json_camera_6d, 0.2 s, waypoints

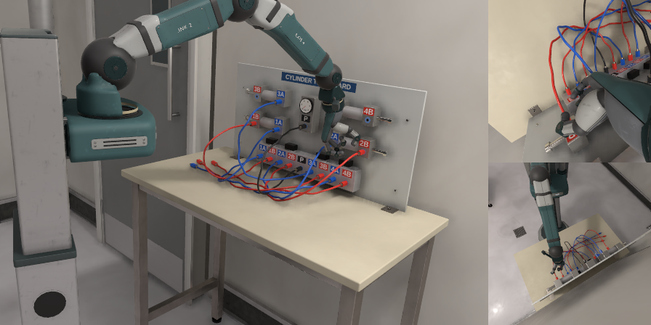R 319 -36 1371, 73 68 9, -57 53 62, 21, tips 17 22 107, 17 72 107, 7 43 74. Base. Camera 1396, 5 -95 -31
{"arm": {"position": [0.319, -0.036, 1.371], "rotation": [-0.373, 0.508, -0.777, -0.574, 0.531, 0.623], "gripper": 0.021, "thumb": [0.017, 0.022, 0.107], "index": [0.017, 0.072, 0.107], "middle": [0.007, 0.043, 0.074]}, "base": [0.000, 0.000, 0.000]}

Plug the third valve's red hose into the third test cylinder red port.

{"arm": {"position": [0.248, -0.042, 1.323], "rotation": [-0.543, 0.530, -0.651, -0.472, 0.448, 0.759], "gripper": 0.021, "thumb": [0.017, 0.022, 0.107], "index": [0.017, 0.072, 0.107], "middle": [0.007, 0.043, 0.074]}, "base": [0.000, 0.000, 0.000]}
